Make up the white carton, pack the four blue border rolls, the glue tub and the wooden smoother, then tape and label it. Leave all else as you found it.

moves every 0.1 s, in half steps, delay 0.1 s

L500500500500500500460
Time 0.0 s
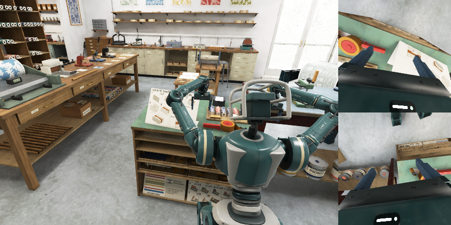C526 R656648517500600501400500508110e712605467 L557650560500600500400500508110e507607504

R513502500501518502500 L515502505499484498460
R533502501507546505500 L538508517495458497460
R545504501508564506500 L554512523493442495462
R548504501508568506500e527518458 L558514524493436495500
R547504502508566506500e528526465 L555518524493436495500
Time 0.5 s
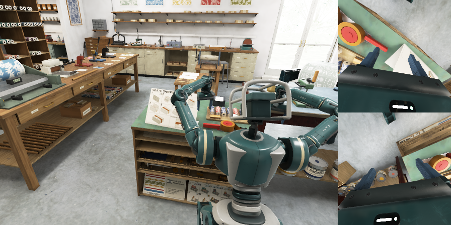C526 R665648517497600507413494549110e717609460 L567652565504600496405503469071e517608509

R548504501508568506500e531536471 L555524524493438495500
R551504501506568508500e529536473 L556534526493438495500
R548502501508566506500e526538478 L556542526494438492500
R548504501508568506500 L556550526495438494500
R548504501508568506500 L556558526493438495500
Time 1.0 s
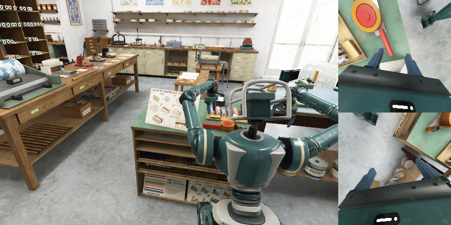C526 R678649518497599516461484591110e725619453 L583662572512599494440503420060e530612516

R551504501508568506500 L556562526493436495500e542526519
R548504501508566506500e514534483 L555562527495438494500e542526519
R534502500505548503500 L538546520496456495500e529520512
R516502500501522502500 L516522510499480498500
hold
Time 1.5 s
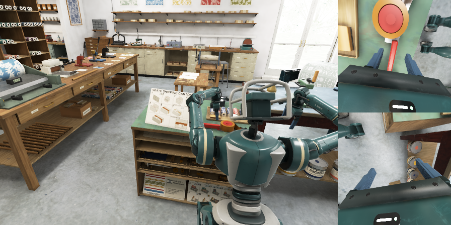C526 R689650518502597522509478597110e728626449 L594676578518598496481500402060e539618520

hold
R501500502
hold
R500500500 L502500499
L504522499499500496500
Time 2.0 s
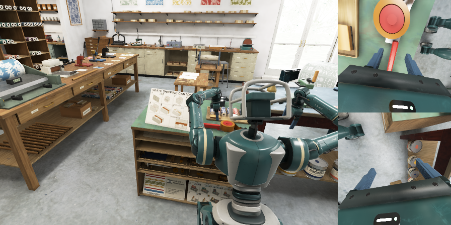C526 R689650518502597522509478597110e728626449 L594676578518598497481500402060e539618520

L509556498497500487500
L509574498497500484500
L509570498497500484500
L507558499497500487500
L504550499498500488500
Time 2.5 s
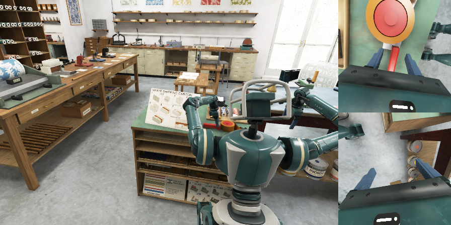C526 R689650518502597522509478597110e728626449 L596692577530595494481500402060e533627523

L502534499
L500514500
hold
L500498500500498500460
L500500500500498500460
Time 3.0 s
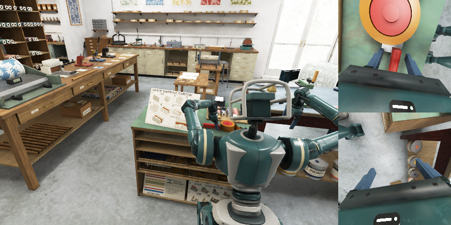C526 R689650518502597522509478597110e728626449 L597697577533594494481500402055e532630523

L500500500500500500460
L500500500500502500460
L500500500500500500463
hold
L500500500
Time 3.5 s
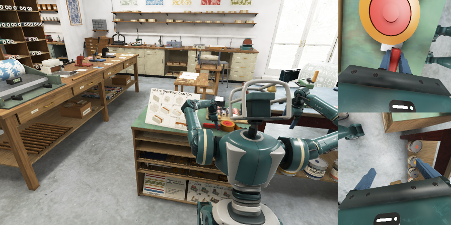C526 R689650518502597522509478597110e728626449 L597697577533594494481500402022e532630523

hold
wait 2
L500464500
L499430498e501464489
L498418486500494497500e487450482
L491428471500486497500
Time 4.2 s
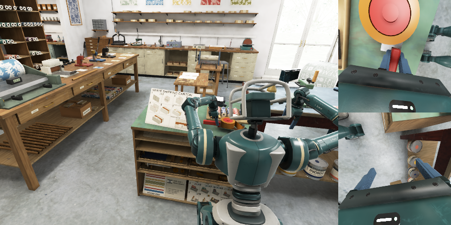C526 R689650518502598522509478597110e728626449 L596686576532594494483500401022e531623521

L482442455500478497500
L478454440500472497500
L476460429500468497500
L475462427500468497500
L475464427499466498500
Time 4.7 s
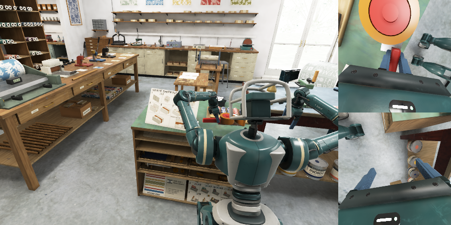C526 R689650518502598522509478597110e728626449 L590673559533594504510501401022e516608509

L478466434499470498500e453468451
L486478459502482499500
L495490485500494497500
hold
hold
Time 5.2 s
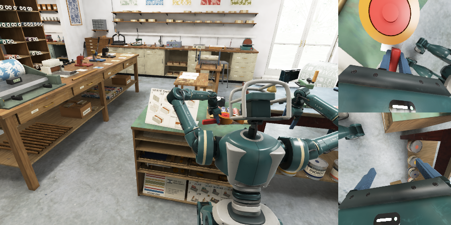C526 R689650518502598522509478597110e728626449 L587669550533594508525499403022e509603502

hold
L500496500
R500492500e500494500 L500490500e497492497
R500478500e500480500 L500476500503500497500e499478498
R499466498e502466499 L500462500e497466500
R499456498e500458500 L500452500e497458500
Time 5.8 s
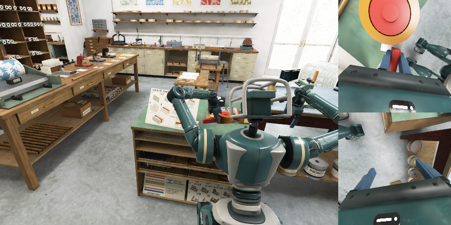C526 R689645518502597522509478597110e728621449 L587664550533594509525500403022e509598501

R502446499e498454501 L500444500e499456498
R502450499e500456500 L500448500e499458498
R500456500e499458498 L500454500e499460498
R500462500e500460500 L500460500e500462500
R500462500e500462500 L500458500e500462500
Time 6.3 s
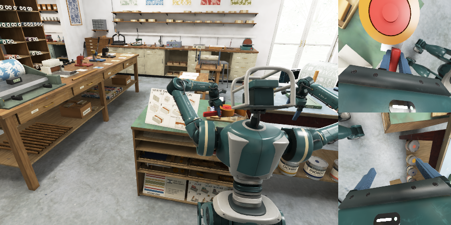C526 R689632518502597522509478597110e728609449 L587651550533594509525500403022e509586501

R500462500e500462500 L500458500e498462501
R499462498e502462499 L500458500e498462501
R499460498e502460499 L500458500e498460501
R500460500e502460499 L500458500e498460501
R500466500e502462499 L500464500e498460501
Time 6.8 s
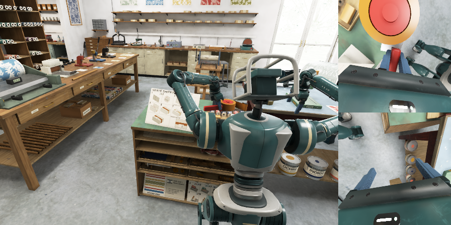C526 R689621518502597522509478597110e728598450 L587640550533594509525500403022e509575501

R500480500e502472496 L500476500e498470501
hold
hold
R500498500
hold
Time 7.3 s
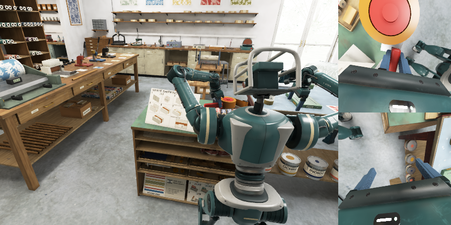C526 R689619518502598522509478597110e728594449 L587638550533594509525500403022e509571502

hold
hold
B499501498
B498503496
B496505493
B495507491
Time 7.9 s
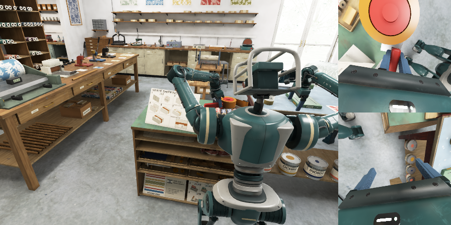C526 R689619517502597522510478597110e727594447 L587638549533594509524500403022e509571502

B494509488
B493511486
B491513483
B490515481
B489517479
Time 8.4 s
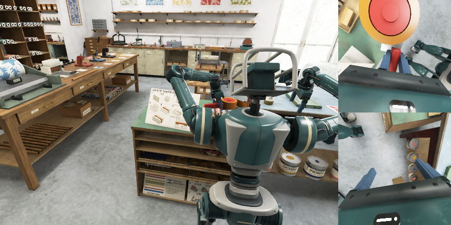C526 R687619508503598522515478596110e721594436 L587638546533594507519500402022e506571503

B488519477
B487520474
B485521472
B484523470
B483525468
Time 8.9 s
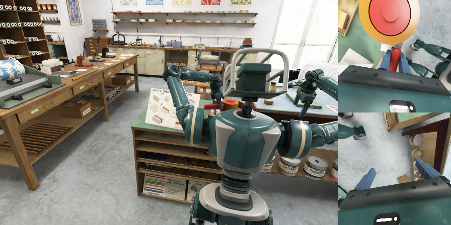C526 R682619493505597522524478594110e708594417 L587638541534594503509500400022e502571506

B483527465
B482528464
B481530462
B480531461
B479533458
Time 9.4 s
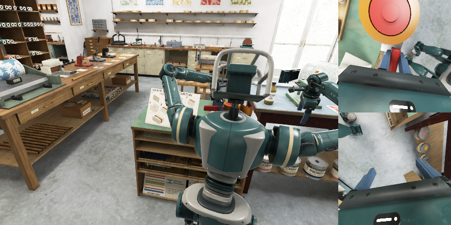C526 R673619472508597521537478590110e688594393 L585638533534594499496500400022e496571510

B478534457
B478535456
B477536454
B477536454
B476537453
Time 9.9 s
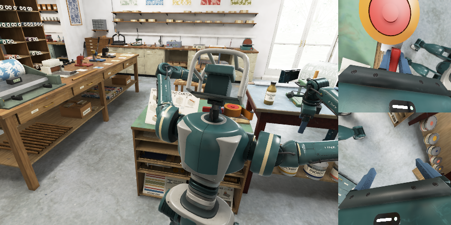C526 R658619449512597519552478583110e659594368 L582638524533594493479500402022e490571517

B476538451
B475539450
B475540449
B475540449
B474541449
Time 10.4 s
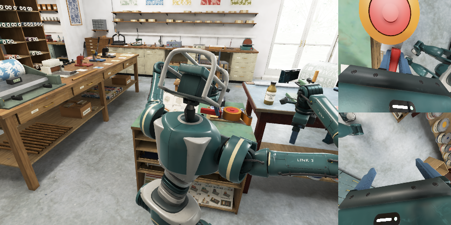C526 R637619426515597516567478571110e622594346 L577638514531594487460500408022e485571525

B474541448
B474541448
B474541448
B474541447
B474541447
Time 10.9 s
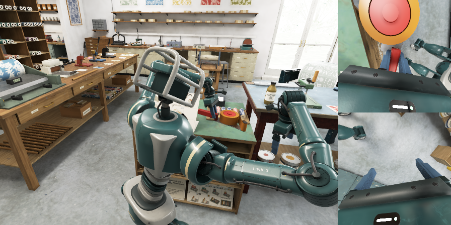C526 R611619407518597513580478556110e579594332 L569638506528594481443500418022e481571534

B474541449
B474541449
B475540449
B475539449
B475539450
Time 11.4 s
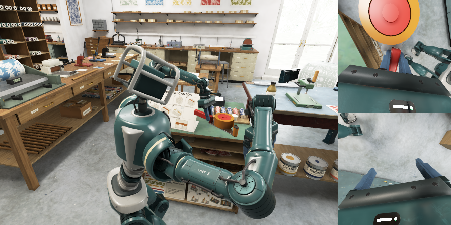C526 R581619394520597509589478539110e535594326 L560638499524594476427500431022e480571544

B476538452
B476538452
B476537453
B477536454
B478535455
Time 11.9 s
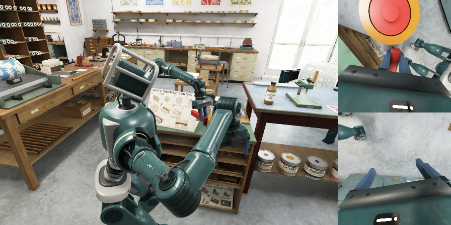C526 R552619387522597505595478522110e495594329 L550638494519594472416500446022e480571554

B478534457
B479532459
B480531460
B481530462
B481529463
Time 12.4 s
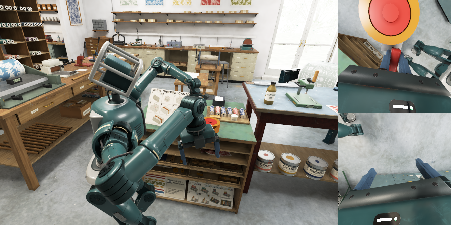C526 R526619386522597502597478506110e461594338 L541638491514594469408500460022e482571562

B482527466
B483525467
B485524470
B486522471
B486520474
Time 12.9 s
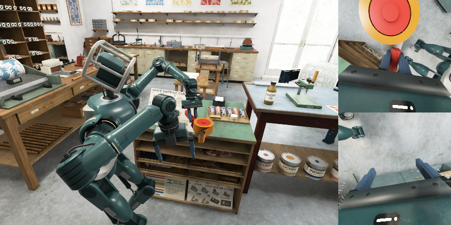C526 R505619388522597499597478494110e435594348 L534638490510594467404500472022e484571567

B487519476
R499500498 B489517478
B490515480
B491513483
B492511485
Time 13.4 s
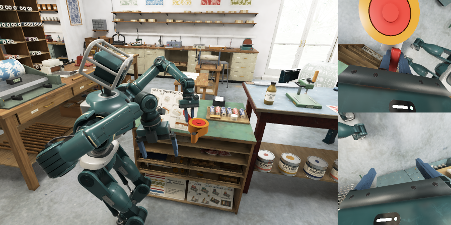C526 R491619391522597497596478485110e419594356 L529638490507594467402500481022e486571571

B493509488
B495508490
B496506493
B498504495
hold
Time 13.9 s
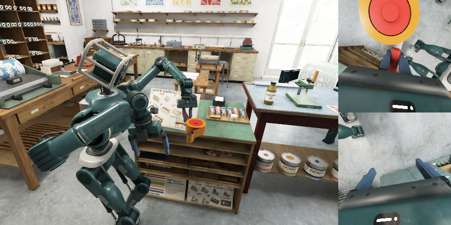C526 R485619392522597496596478482110e412594360 L527638490505594466401500485022e487571573

B498500497
B495500493
B491500486
B487500479
B484501472
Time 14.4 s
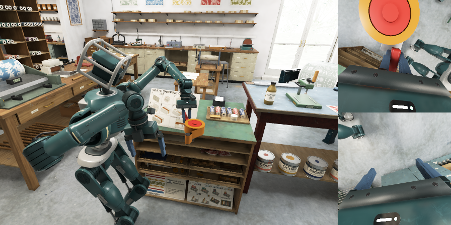C526 R479619391522598495595478478110e404594361 L524638487504594466401500488022e486571570

B480501466
B476501460
B473501455
B469501448
B466502443
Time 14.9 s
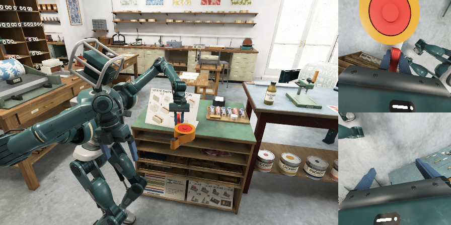C526 R451619384521598492591478464110e369594367 L510638473499594466400500503022e485571560

B464502439
B461502435
B459503431
B456503427
B455503425
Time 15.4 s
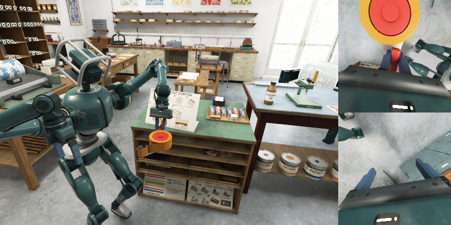C526 R402619384518597487579478443110e317594388 L481638455491594467404500528022e479571545

B453503421
B453504420
B451504418
B451504418
B451504416
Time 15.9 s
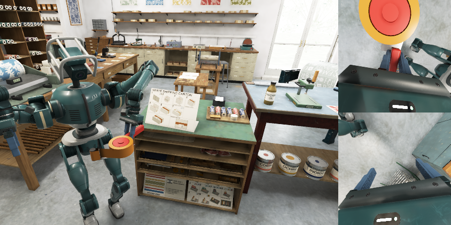C526 R345619400513597482558478422110e264594430 L442638444481594472417500556022e466571530

B452504418
B452503419
B452503420
B453503422
B454504423
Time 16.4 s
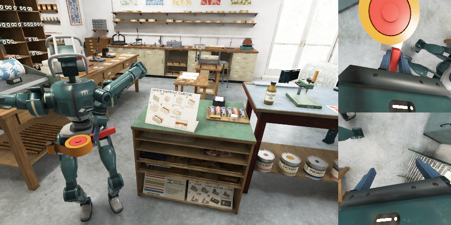C526 R293619433507597479531478408110e227595487 L399638445474594479438500579022e450571519

B457503427
L501496502497500500500 B459503431
B461502435
B464502439
L502498499500500503500 B467502443
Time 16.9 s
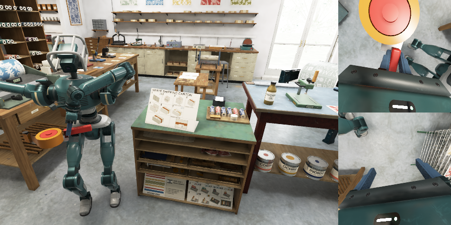C526 R260619474501597478505478403110e211594541 L365638457470594486462501592022e434571515

B469502448
B472501454
B476500460
B480500466
B484501472
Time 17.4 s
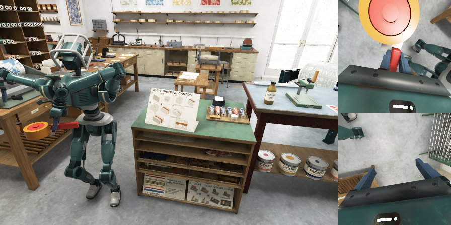C526 R244619506497597478487478403110e208594578 L344638469467594493479500598022e423571514

B488501479
B491500486
B495500492
L500498500500500503500
L500498500 B497500500
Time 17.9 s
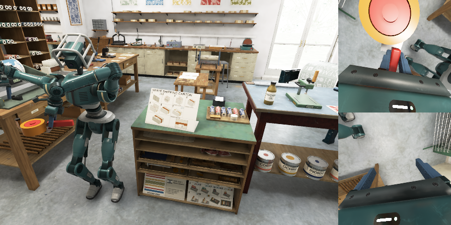C526 R240619517496597478481478404110e208594589 L338638474467594495485500599022e421571514

B492499501
B487499500
B483500500
B478500500
B474499500
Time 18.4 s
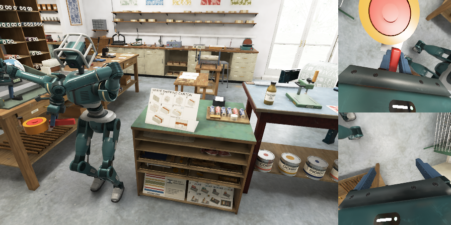C526 R241619522496598478481478404110e210594596 L339638480467594495485500599022e422571522

B470499500
B467499500
B463499500
B459499500
B455499500
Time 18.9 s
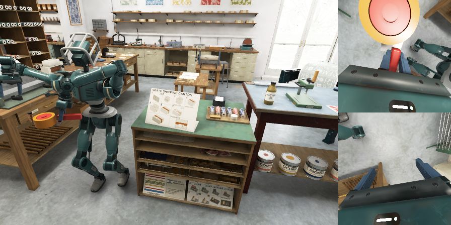C526 R244619540496598478481478404110e213594615 L342638498467594495485500599022e425571541

B452499500
B449499500
B446499500
B443499500
B441499500
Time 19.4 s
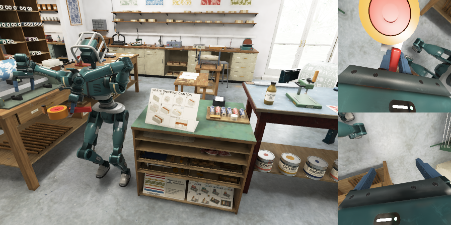C526 R249619568496597478481478404110e218594644 L347638526467594495485500599022e430571569

B437499500
B435499500
B433498500
B432498500
B431498500
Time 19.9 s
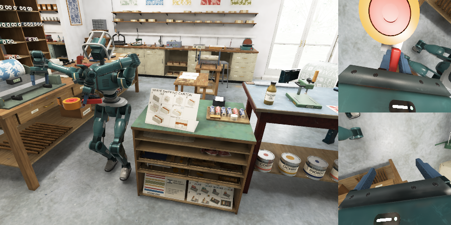C526 R255619604496597478481478404110e224594680 L353638561467594495485500599022e436571605

B430499500
B428499501
B427498501
B426498500
B425498500
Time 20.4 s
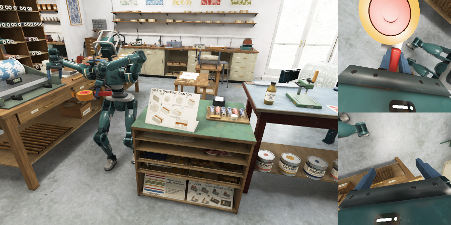C526 R262619642496598478482478404110e230594719 L360638601467594495485500599022e443571645

B426498500
B427499500
B427499500
B427498500
B429498500
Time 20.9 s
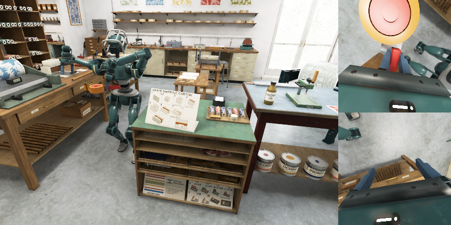C526 R269619683496598478481478404110e237594760 L367638641467594495485500599022e450571685

B431499500
L500498497 B431499500
B432498500
B435498500
B438499500
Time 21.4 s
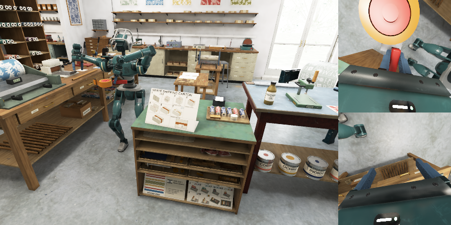C526 R275618721496597478481478404110e243594797 L373638679467594495485500599022e456571723

B440499500
B442499501
B446498501
B448498500
B452499500
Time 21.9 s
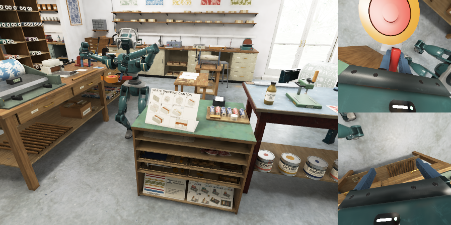C526 R280619753496597478482478404110e248594828 L378638711467594495485500599022e461571754

B455500500
B460499500
B463499500
B467499500
B470499500
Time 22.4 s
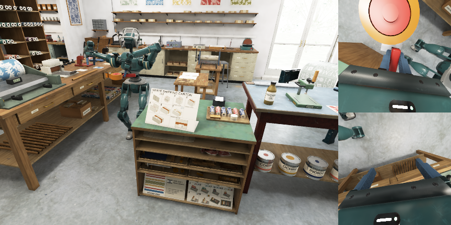C526 R284619775496597478482478404110e252594849 L382638734467594495485500599022e465571775

B474500500
B479500500
B483500500
B488499500
B492500500
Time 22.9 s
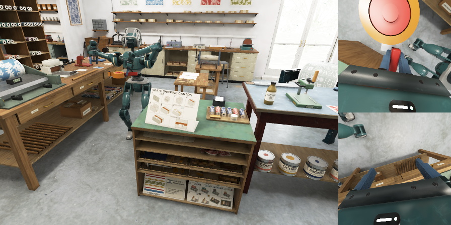C526 R286619788496597478482478404110e254594860 L384638746467594495485500599022e467571786

hold
hold
hold
hold
hold
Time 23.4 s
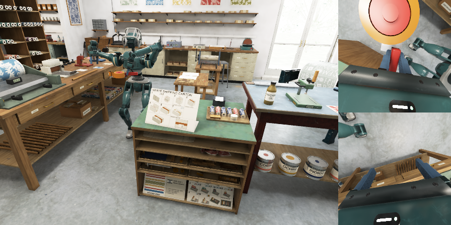C526 R286619789496598478482478404110e254594861 L384638747467594495485500599022e467571787

hold
hold
hold
B500502500
B500504500
B500507500
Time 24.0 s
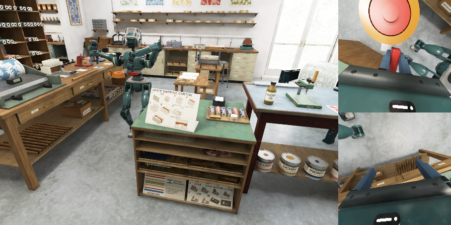C526 R287619789496597478482478404110e255594861 L385638747467594495485500599022e468571787

B500510500
B500512500
B500514500
B500517500
B500519500
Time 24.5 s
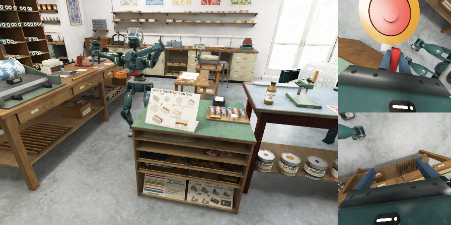C526 R294619787496597478482478404110e262594860 L392638745467594495485500599022e475571786

B500521500
B499523500
B499525501
B500527501
B500530500
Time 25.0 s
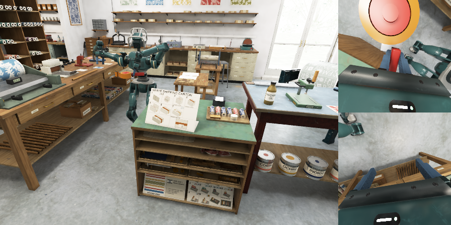C526 R307619785496597478482478404110e275594857 L405638743467594495484500599022e488571784

B500532500
B500533500
B500533500
B499535500
B499536500
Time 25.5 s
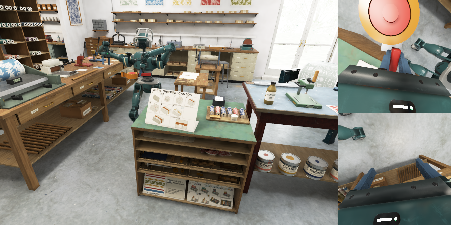C526 R325619782496598478482478404110e293594854 L423638740467594495484500599022e506571780

B500537500
B500538501
B500539501
B499538500
B499539500
